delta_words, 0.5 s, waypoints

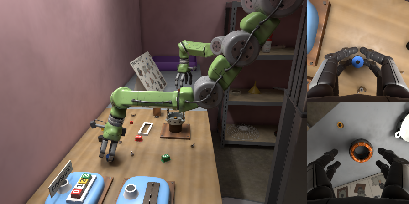R 191 485 1505, 0 100 0, -62 0 -79, 97, tips 18 -56 146, 18 56 146, -18 56 147, -18 -56 146. L -210 537 786, -34 94 -4, -12 0 99, 4, tips 18 12 143, 18 -8 142, -18 -21 146, -18 21 146. Base. Camera 563, -1 37 93, 100 4 0

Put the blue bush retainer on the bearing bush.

R right 0 close 1t500500500i500500500m500500500r500500500 L right 2 up 17 away 2 tipaway 0 close 3t500499499i500502500m500516494r500484494 B500500500
